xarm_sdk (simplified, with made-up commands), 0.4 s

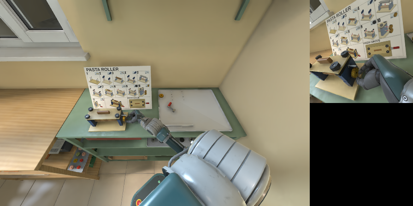R 490 -133 43, 52 66 -54, 78 -62 0, 3, tips 15 31 124, 16 56 126, 6 43 74, -10 40 66, -21 39 60. Base. Head -39 50. Camera 111 -52 619, 50 -40 -77, -63 -78 0
arm.set_servo_cartesian([489.9, -133.1, 42.9, -179.8, -57.5, 51.3])
arm.set_gripper_position(31)
arm.move_thumb(15.2, 31.3, 124.1)
arm.move_index(16.2, 56.2, 126.0)
arm.move_middle(6.4, 43.5, 74.5)
arm.move_ring(-9.8, 40.0, 65.8)
arm.move_little(-21.5, 38.7, 59.6)
base.move(0.0, 0.0, 0.0)
head.move(-39.0, 50.1)

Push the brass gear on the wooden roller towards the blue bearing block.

arm.set_servo_cartesian([494.5, -127.7, 42.9, -179.8, -57.5, 51.2])
arm.set_gripper_position(0)
arm.move_thumb(15.2, 37.7, 124.1)
arm.move_index(17.0, 50.9, 125.1)
arm.move_middle(6.4, 43.5, 74.6)
arm.move_ring(-9.8, 40.4, 65.1)
arm.move_little(-21.3, 38.7, 59.7)
